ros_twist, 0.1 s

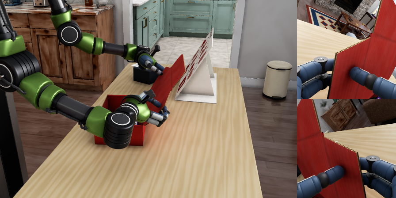R 574 -161 165, 66 69 -29, 51 -70 -50, 7, tips 0 -12 130, 12 12 131, -12 12 131. L 578 154 164, 64 -70 -30, -52 -69 51, 7, tips 0 13 130, 12 -11 131, -12 -10 131. Base. Camera 573 -1066 600, -4 91 -41, 100 5 0

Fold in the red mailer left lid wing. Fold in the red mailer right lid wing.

right_twist: {linear: {x: 0.000, y: 0.000, z: 0.000}, angular: {x: 0.00, y: 0.00, z: 0.00}}
right_gripper: {position: 0.000}
right_thumb: {thumb_x: 0.000, thumb_y: 0.021, thumb_z: -0.015}
right_index: {index_x: 0.000, index_y: -0.015, index_z: -0.014}
right_middle: {middle_x: 0.000, middle_y: -0.015, middle_z: -0.014}
left_twist: {linear: {x: 0.000, y: 0.000, z: 0.000}, angular: {x: 0.00, y: 0.00, z: 0.00}}
left_gripper: {position: 0.000}
left_thumb: {thumb_x: 0.000, thumb_y: -0.009, thumb_z: -0.012}
left_index: {index_x: 0.000, index_y: 0.012, index_z: -0.008}
left_middle: {middle_x: 0.000, middle_y: 0.011, middle_z: -0.008}
cmd_vel: {linear: {x: 0.000, y: 0.000}, angular: {z: 0.00}}
